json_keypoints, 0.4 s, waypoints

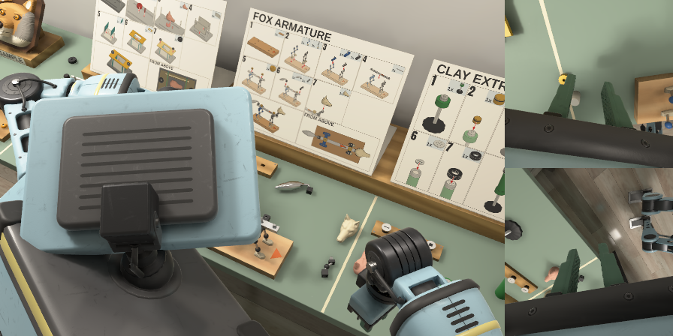R 422 -188 175, 0 0 -100, -100 -1 0, 27. L 377 387 79, 5 0 -100, 4 -100 0, 36. Base. Camera 60 -355 991, 37 53 -76, 80 -60 -3
{"right": {"points": [421.2, -188.1, 295.4, 444.9, -187.5, 175.4, 398.1, -188.1, 175.3]}, "left": {"points": [370.6, 386.3, 198.9, 378.3, 358.7, 79.1, 375.8, 414.5, 79.1]}, "base": [0.0, 0.0, 0.000]}

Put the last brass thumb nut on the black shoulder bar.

{"right": {"points": [421.4, -188.1, 295.3, 445.0, -187.7, 175.4, 398.4, -188.3, 175.2]}, "left": {"points": [361.0, 421.3, 172.3, 365.2, 396.2, 51.8, 359.6, 451.8, 53.0]}}
